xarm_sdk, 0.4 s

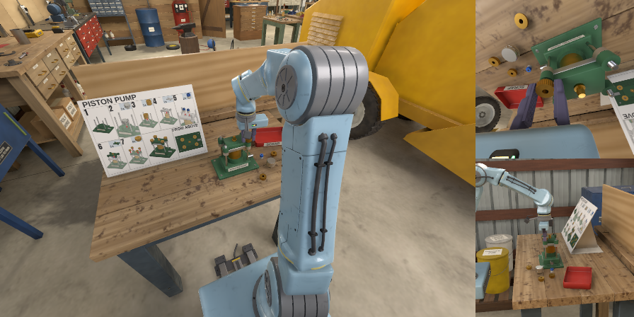R 517 -82 153, 1 0 -100, 15 99 0, 26. Base. Camera 16 153 573, 67 -28 -69, -38 -92 0
arm.set_servo_cartesian([516.8, -81.8, 152.7, -180.0, 0.4, 171.6])
arm.set_gripper_position(311)
base.move(0.0, 0.0, 0.0)

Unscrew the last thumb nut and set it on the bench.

arm.set_servo_cartesian([506.0, -84.3, 152.7, -179.6, 0.0, 219.5])
arm.set_gripper_position(210)
base.move(0.2, 0.0, 0.0)
